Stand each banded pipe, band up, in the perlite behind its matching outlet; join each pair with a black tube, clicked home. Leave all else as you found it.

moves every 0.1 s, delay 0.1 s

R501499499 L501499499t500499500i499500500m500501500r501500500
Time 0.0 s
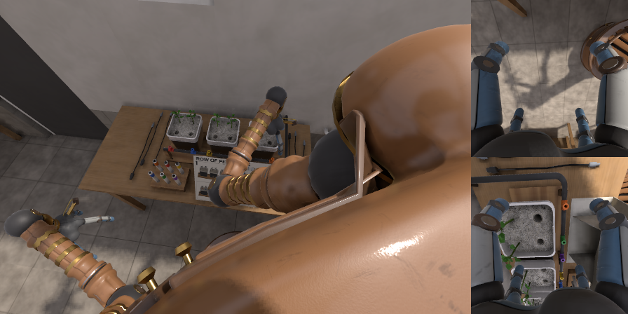C563 R541712392500600500418500442196t500390679i609500679m500609679r391500679e492659301 L338729276500600500582500557195t500610679i610500679m500390679r390500679e425672220 E465562

R497490498500505501500t500506500i494500500m500494500r506500500 Lt500494500i494500500m500506500r506500500
R491475496500513501500t500512500i489500500m500489500r511500500 Lt500488500i488500500m500512500r512500500
R485467495500517502500t500511500i489500500m500489500r511500500e474482509 Lt500489500i488500500m500512500r512500500
R481469494499518502500t500509500i489500500m500489500r511500500e471479508 Lt500491500i489500500m500511500r511500500
R475478492499519502500t500506500i489500500m500489500r511500500e469478502 Lt500494500i489500500m500511500r511500500
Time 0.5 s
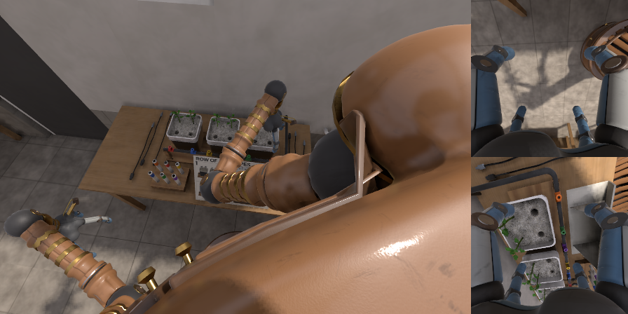C563 R536702390498600501409498459176t500402679i598500679m500598679r402500679e486655303 L338729276500600500582500557175t500598679i597500679m500403679r403500679e425672220 E465562

R468488490499519502500t500505500i489500500m500489500r511500500e459470497 Lt500495500i489500500m500511500r511500500
R464495488499519502500t500505500i489500500m500489500r511500500e455465493 Lt500495500i489500500m500511500r511500500
R462498487499519502500t500507500i489500500m500489500r511500500e462468487 Lt500493500i489500500m500511500r511500500
R462499487499518502500t500508500i489500500m500489500r511500500e470474482 Lt500492500i489500500m500511500r511500500
R462499488499518502500t500508500i489500500m500489500r511500500e473475481 Lt500491500i488500500m500512500r512500500
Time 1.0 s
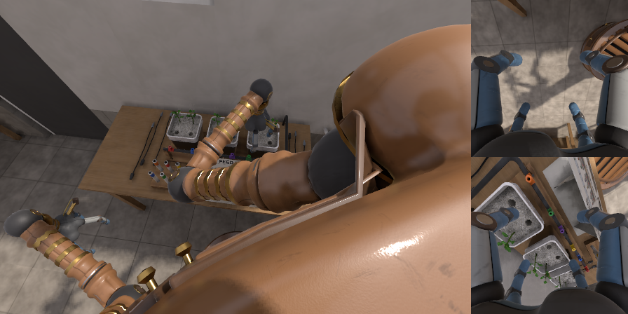C563 R518697385494600501400494495150t500412679i581500679m500581679r419500679e466639299 L338729276500600500582500557149t500588679i581500679m500419679r419500679e426672220 E465562

R462499488499519502500t500508500i489500500m500489500r511500500e475475481 Lt500491500i488500500m500512500r512500500
R462499487499519502500t500509500i489500500m500489500r511500500e476473480 Lt500491500i488500500m500512500r512500500
R462499487499518502500t500509500i488500500m500488500r512500500 L501499500t500491500i488500500m500512500r512500500
R462499488499518502500t500509500i488500500m500488500r512500500 Lt500491500i488500500m500512500r512500500
R462499488499518502500t500509500i488500500m500488500r512500500 Lt500490500i488500500m500512500r512500500
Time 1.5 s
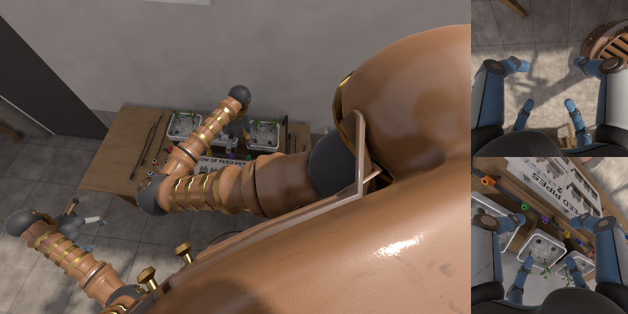C563 R496697378491600503405490530119t500426679i565500679m500564679r436500679e452625287 L338729276500600500582500557117t500574679i563500679m500437679r437500679e426672220 E465562

R462499488499519502500t500511500i487500500m500487500r513500500 Lt500488500i488500500m500512500r512500500
R462499488499519502500t500512500i487500500m500487500r513500500e488480477 Lt500488500i487500500m500513500r513500500
R462499488499518503500t500512500i487500500m500487500r513500500e490481478 Lt500488500i487500500m500513500r513500500
R462499488500518503500t500513500i487500500m500487500r513500500e489476478 Lt500487500i487500500m500513500r513500500
R462499488500519502500t500513499i487500499m500487499r513500499e489473479 Lt500487500i487500500m500513500r513500500
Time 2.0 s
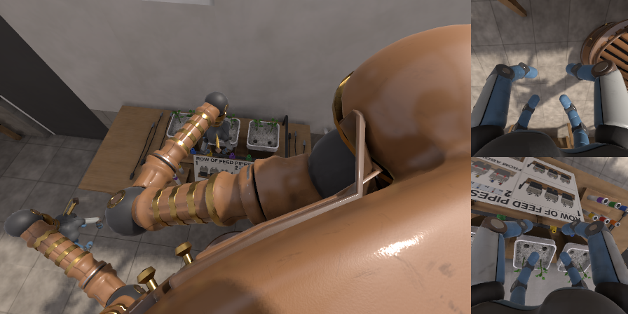C563 R474697372488599505423487562083t500443679i546500679m500546679r454500679e444613274 L338729276500600500582500557081t500556679i545500679m500455679r455500679e426672220 E465562

R462500487500519502500t500513499i494500499m500494499r506500499e490473480 Lt500487500i487500500m500512500r513500500
R463499488500518502500t500513500i495500500m500495500r505500500 Lt500487500i494500500m500506500r506500500
R462499488499518502500t500512500 Lt500487499i495500499m500505499r505500499
R462499488499519502500t500502499i492500498m500492498r508500498 Lt500496499i493500498m500507498r507500498
R463500488500519502500t500511495i480500491m500480491r520500491e495477485 Lt500489495i480500491m500520491r520500491
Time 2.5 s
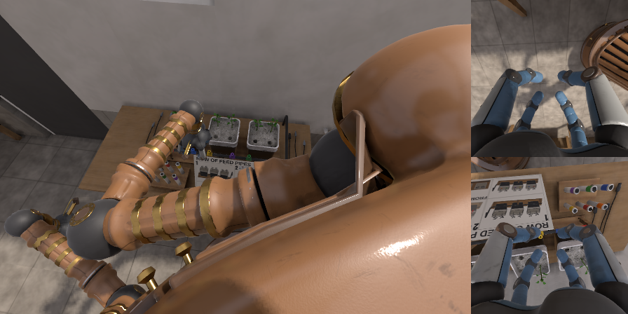C563 R453697365487599509450486585053t500463679i536500679m500535679r464500679e439599263 L338729276500600500582500557047t500535679i532500679m500468679r468500679e426672221 E465562

R463502487500519502500t500503500i496500499m500497499r503500499e496478486 Lt500496500i499500500m500501500r501500500
R463505488500519503500t500510497i491500496m500491496r509500496e497482489 Lt500492497i492500496m500508496r508500496
R463508488500518503500t500512495i488500494m500488494r512500494e498486491 Lt500487494i485500491m500515491r515500491
R463508488500518502500t500497502i510500504m500509504r491500504e499489493 Lt500503501i506500502m500494502r494500502
R464508488500519502500i514500506m500514506r486500506e499489494 Lt500506504i513500506m500488506r487500506
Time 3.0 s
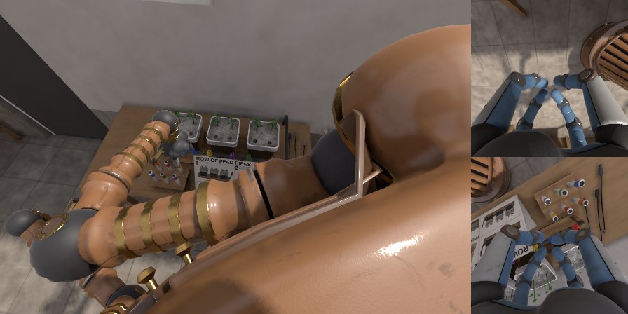C563 R432700359487598513484485598023t500476673i518500672m500518672r482500672e437588256 L338729276500600500582500557016t500522673i513500671m500486671r487500671e426672221 E465562

R464508488500519502500t500490505e499491496 Lm500484508
R465508488500518502500e499492497 Lt500502502
R472507490500514502500e499495500
R481504494500510502500
R491501497500506502500
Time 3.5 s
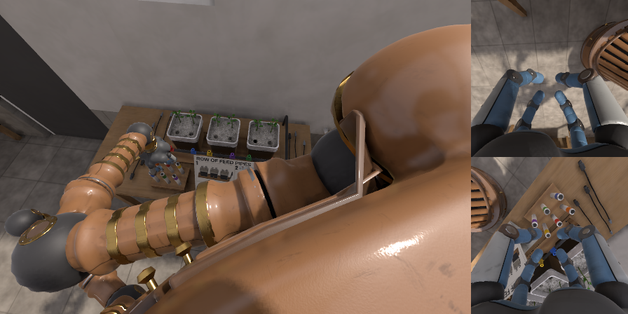C563 R413704354489598516515485598050t500465679i534500679m500534679r466500679e437583253 L339729276500600500582500557040t500530679i530500679m500471679r470500679e426672221 E465562

hold
hold
hold
hold
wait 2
R503499499 L502498500
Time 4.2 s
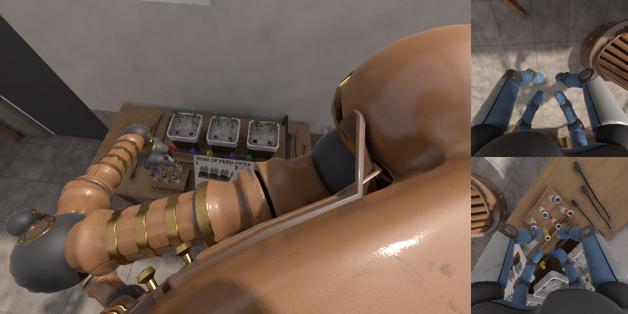C563 R412705353488598517519486597050t500465679i534500679m500534679r465500679e437583253 L339729276500600500582500557040t500530679i530500679m500471679r470500679e426672221 E465562

hold
hold
hold
hold
B501503497
B503509491
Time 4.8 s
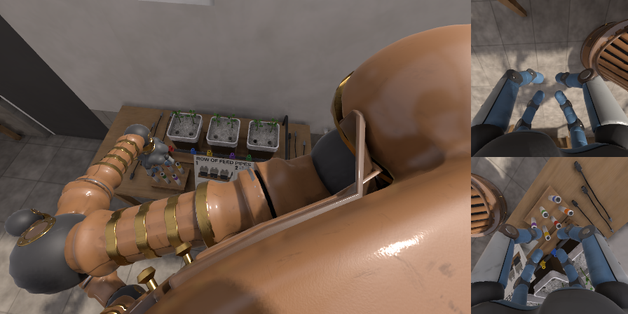C563 R412704353488598517519486597050t500465679i534500679m500534679r465500679e437583253 L339729276500600500582500557040t500530679i530500679m500470679r470500679e426672221 E465562

L501499499 B505516485
B508522480
B510527474
B512532469
B513537464
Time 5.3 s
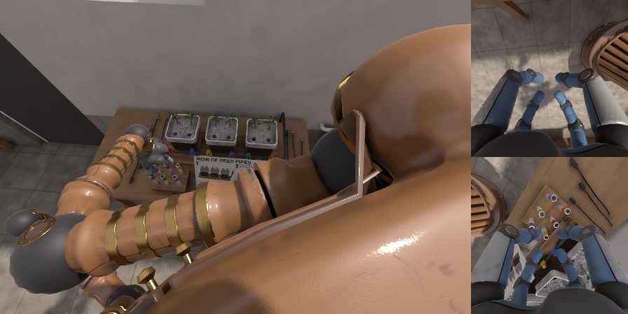C563 R411704353488598517519486597050t500465679i534500679m500534679r465500679e436583253 L338729276500600500582500557040t500530679i530500679m500470679r470500679e425672221 E465562

B515541460
R502499500 B517545456
B519548453
B519551450
B520553448
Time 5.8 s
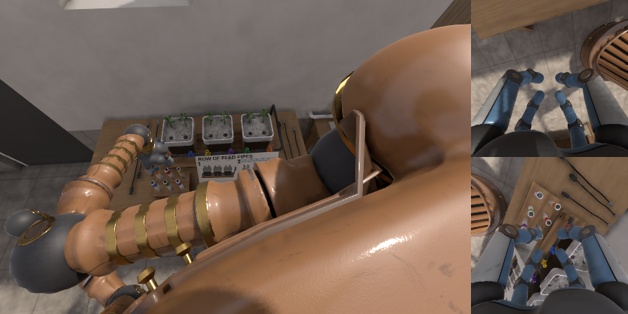C563 R411704353488598517519486597050t500465679i534500679m500534679r465500679e436583253 L338728276500600500582500557040t500530679i530500679m500470679r470500679e425672221 E465562

B521555447
B522555446
B521555446
B521555446
B521554447
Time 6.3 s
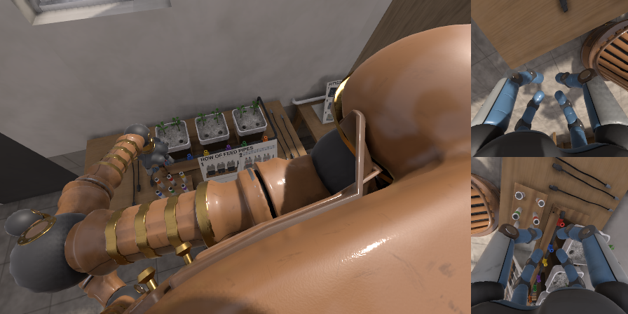C563 R412705353488598517519486597050t500465679i534500679m500534679r465500679e437583253 L339729276500600500582500557040t500530679i530500679m500470679r470500679e426672221 E465562

B520552449
B518549452
B517546455
R503499500500500500500 B516543459
B514539463
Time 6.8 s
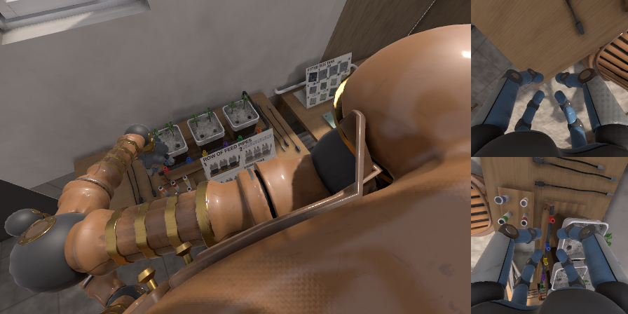C563 R412705353488598517519486597050t500465679i534500679m500534679r465500679e438583253 L339729276500600500582500557040t500530679i530500679m500470679r470500679e427672221 E465562

B513534467
B511529472
B508523477
B506517483
B504512489
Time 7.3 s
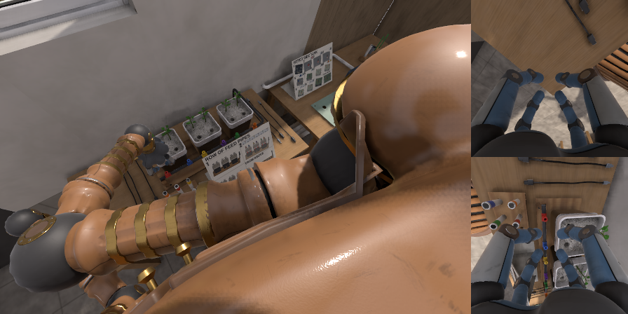C563 R413705353489598517519486597050t500465679i534500679m500534679r465500679e438583253 L340729276500600500582500557040t500530679i530500679m500470679r470500679e428672221 E465562

B502506494
R501499499
hold
hold
hold
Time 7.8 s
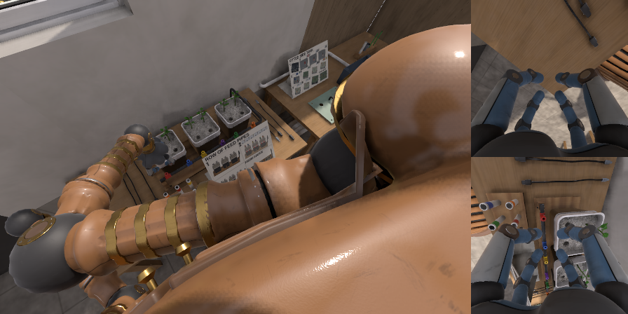C563 R412704353488598517519486597050t500465679i534500679m500534679r465500679e437583253 L339728276500600500582500557040t500530679i530500679m500470679r470500679e427672220 E465562

hold
E504499
E524497
E554493
E586489
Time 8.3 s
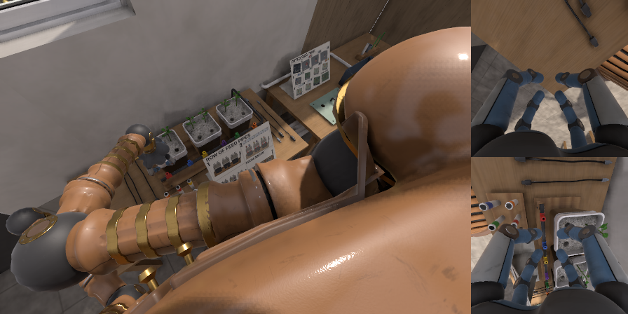C562 R415705355489598517521486597050t500465679i534500679m500534679r465500679e438583254 L340729280500600500583500555040t500530679i530500679m500470679r470500679e426672222 E467561

E605487
E606487
E586489
E553493
hold
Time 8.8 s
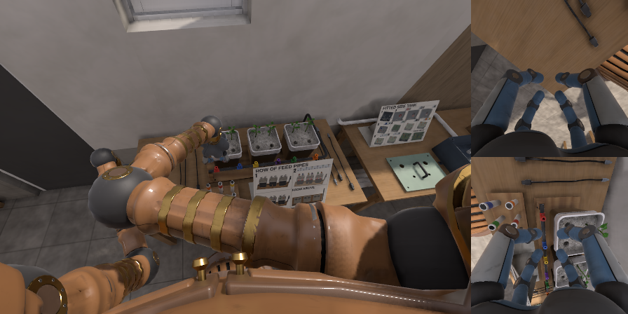C559 R483706380498598520565486575050t500465679i534500679m500534679r465500679e455584281 L382730350500600500600500509040t500530679i530500679m500470679r470500679e430673258 E495558

hold
hold
hold
hold
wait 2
Re501516494
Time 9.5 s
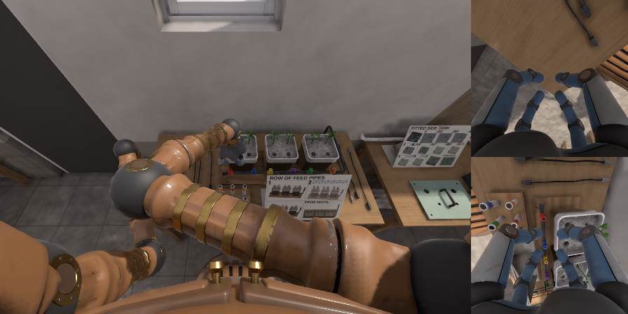C558 R497706381500598520571486569050t500465679i534500679m500534679r465500679e460584284 L392730360500600500600500500040t500530679i530500679m500470679r470500679e432673264 E500557

Re501530485
Re503535483
Re505535484
Re507535485
R502500499e509535487
